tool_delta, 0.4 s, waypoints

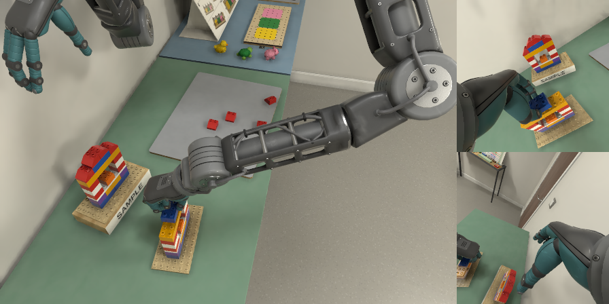R -289 325 466, 0 100 0, -47 0 -88, 96, tips 15 -12 123, 21 106 124, 4 106 125, -13 107 122. L -138 641 377, 0 100 0, 99 0 -14, 25, tips 17 -26 124, 24 -66 125, 7 -66 125, -10 -43 55. Base. Camera 800, 0 77 64, 100 0 0

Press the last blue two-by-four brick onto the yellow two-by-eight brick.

R500500500 L500501508500500499485t505460482i497522491m498519491r500500500 B500500500
